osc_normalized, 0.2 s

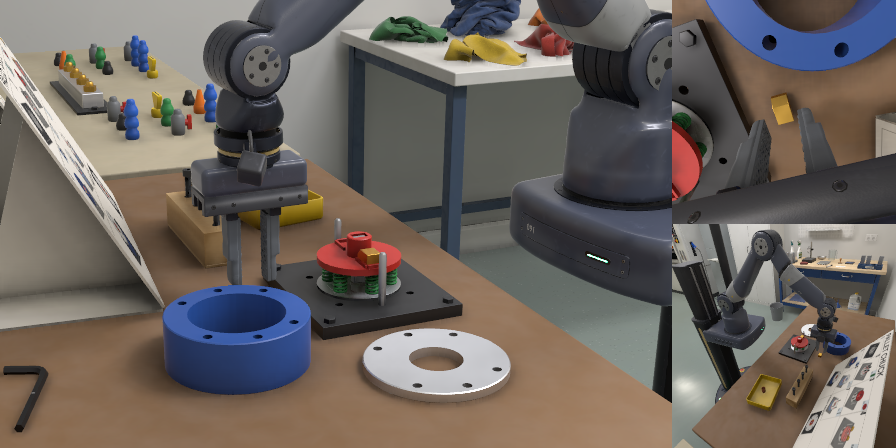R 569 -19 908, 0 -1 -100, 99 -13 0, 27. Base. Camera 1043 947 1329, -48 -81 -33, -86 51 0

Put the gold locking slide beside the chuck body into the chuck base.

[-0.007, -0.002, -0.055, 0.000, 0.000, 0.000, 0.51, 0.000, 0.000, 0.000]
